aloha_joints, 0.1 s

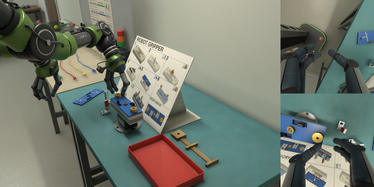R joints -46 35 51 -38 -98 -73, 517 140 115, -1 -1 -100, -48 88 0, 31, tips 0 -24 145, 12 23 147, -12 24 146. L joints -19 -38 130 -32 -72 -133, 254 231 122, -12 10 -99, 90 44 -6, 25, tips 0 11 146, 12 -40 147, -12 -23 147. Torso joints 750. Base. Camera 291 -821 584, 28 85 -45, 93 -35 -7
[-0.334, -0.663, 2.269, -0.555, -1.252, -2.328, 0.20, 0.000, 0.011, 0.146, 0.012, -0.040, 0.147, -0.012, -0.023, 0.147, -0.808, 0.605, 0.885, -0.667, -1.709, -1.283, 0.24, 0.000, -0.024, 0.145, 0.012, 0.023, 0.147, -0.012, 0.024, 0.146, 0.750, 0.000, 0.000, 0.000]

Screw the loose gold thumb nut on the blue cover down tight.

[-0.335, -0.667, 2.272, -0.556, -1.250, -2.326, 0.20, 0.000, 0.011, 0.146, 0.012, -0.041, 0.147, -0.012, -0.022, 0.147, -0.799, 0.505, 1.054, -0.678, -1.753, -1.331, 0.25, 0.000, -0.025, 0.146, 0.012, 0.023, 0.146, -0.012, 0.023, 0.146, 0.750, 0.000, 0.000, 0.000]
